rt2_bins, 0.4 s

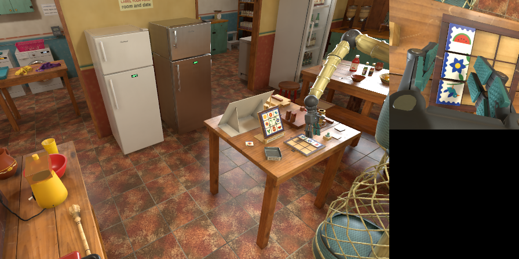R 507 28 73, -32 9 -94, 23 97 2, 60. Base. Camera -77 1477 1001, 68 -51 -53, -62 -78 -5

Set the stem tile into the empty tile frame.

0 146 95 148 139 89 64 118 128 128 128
